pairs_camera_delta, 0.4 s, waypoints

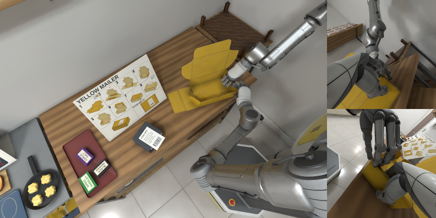R 409 -158 1039, 2 33 94, -84 51 -16, 15, tips 17 39 133, 24 71 134, 7 70 134, -11 69 130. L 419 -102 962, -7 -22 97, -15 97 20, 33, tips 15 -26 134, 25 -75 135, 6 -76 135, -11 -75 131. Base. Camera 916, -5 -43 -90

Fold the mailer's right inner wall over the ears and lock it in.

R: position x=+0 y=+0 z=+0 grip=+17 thumb thumb_x=-2 thumb_y=-12 thumb_z=+2 index index_x=+1 index_y=+4 index_z=+1 middle middle_x=+0 middle_y=+5 middle_z=+1 ring ring_x=+0 ring_y=+6 ring_z=+1 | L: position x=+0 y=+3 z=+6 rotation rx=-1.1 ry=+0.1 rz=+0.0 grip=-14 thumb thumb_x=+0 thumb_y=+0 thumb_z=+0 middle middle_x=+0 middle_y=+12 middle_z=-3 | base forward=+0 left=+0 turn_left=+0.0
